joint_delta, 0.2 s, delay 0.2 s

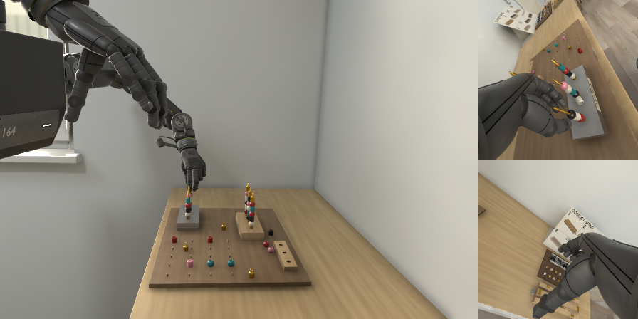R joints 142 81 -117 128 -96 78 -133, 434 -307 378, 0 0 -100, 100 0 0, 81, tips 13 -10 103, 18 89 104, 3 90 105, -11 90 102, -24 88 86. L joints 12 98 -46 111 -51 31 104, 369 387 103, 5 3 -100, -51 86 0, 18, tips 13 -24 105, 20 -55 106, 5 -54 105, -8 -34 55, -18 -34 49. Torso joints 814. Base. Camera 608 -711 416, -8 98 -20, 100 9 3

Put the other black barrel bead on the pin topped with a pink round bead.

R500499500499500500500500t500500500 L501534597521496561606504t500502500i500498500m500498500r500500499l500501501 B500500500
